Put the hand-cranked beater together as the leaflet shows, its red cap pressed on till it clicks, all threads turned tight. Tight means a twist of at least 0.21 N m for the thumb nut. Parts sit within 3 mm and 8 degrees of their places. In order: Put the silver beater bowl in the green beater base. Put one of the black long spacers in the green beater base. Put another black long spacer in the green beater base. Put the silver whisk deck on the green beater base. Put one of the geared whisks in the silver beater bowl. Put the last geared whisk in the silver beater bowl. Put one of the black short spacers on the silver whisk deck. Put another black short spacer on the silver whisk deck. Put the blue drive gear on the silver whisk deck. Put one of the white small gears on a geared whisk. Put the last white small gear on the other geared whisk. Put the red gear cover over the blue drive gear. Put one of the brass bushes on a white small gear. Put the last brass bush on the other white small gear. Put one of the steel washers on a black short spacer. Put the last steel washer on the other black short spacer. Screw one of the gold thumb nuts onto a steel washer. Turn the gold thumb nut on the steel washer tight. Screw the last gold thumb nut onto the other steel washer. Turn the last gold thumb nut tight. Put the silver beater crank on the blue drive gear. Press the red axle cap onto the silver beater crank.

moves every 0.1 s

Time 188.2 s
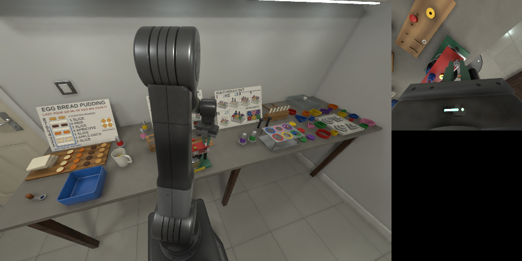C541 R514635382500600500592500460014e490515318

R499504499
R499508500
R500509500
R500508499
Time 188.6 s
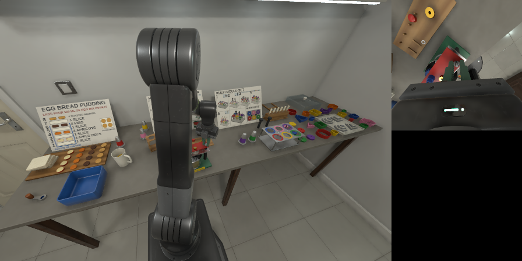C541 R514638383500600499592500460014e490516320

hold
R499501499
hold
hold
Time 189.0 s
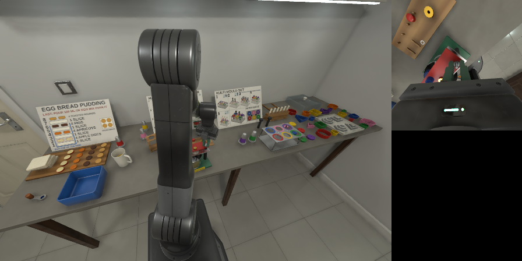C541 R514639382500600500592500460014e490516321

R500499499500500500516
hold
hold
hold
